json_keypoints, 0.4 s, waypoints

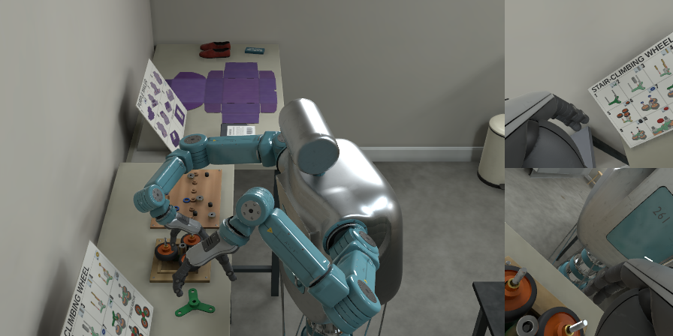R 410 -156 89, 0 1 -100, -95 30 0, 80, tips 15 -1 124, 24 94 125, 6 94 125. L 464 327 422, 0 0 -100, -100 0 0, 96, tips 15 12 123, 21 -106 124, 4 -106 125. Base. Camera 668 1327 1437, -24 -78 -58, -96 29 0
{"right": {"points": [409.1, -157.2, 209.4, 457.3, -171.5, 89.5, 362.1, -141.4, 89.3], "thumb": [15.3, -0.9, 124.1], "index": [24.0, 94.0, 125.2], "middle": [6.3, 93.7, 125.1]}, "left": {"points": [464.0, 327.5, 542.5, 406.0, 327.4, 422.5, 522.0, 327.5, 422.4], "thumb": [15.2, 12.0, 123.1], "index": [21.2, -105.7, 124.2], "middle": [4.1, -106.2, 125.3]}, "base": [0.0, 0.0, 0.000]}

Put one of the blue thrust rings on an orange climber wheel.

{"right": {"points": [409.6, -157.4, 213.0, 457.2, -171.4, 93.1, 362.8, -141.7, 92.9], "thumb": [15.3, -1.1, 124.1], "index": [23.0, 96.2, 125.2], "middle": [5.8, 87.2, 124.6]}, "left": {"points": [463.8, 327.6, 542.8, 405.7, 327.5, 422.8, 521.7, 327.6, 422.8]}, "base": [0.0, -0.1, 0.000]}
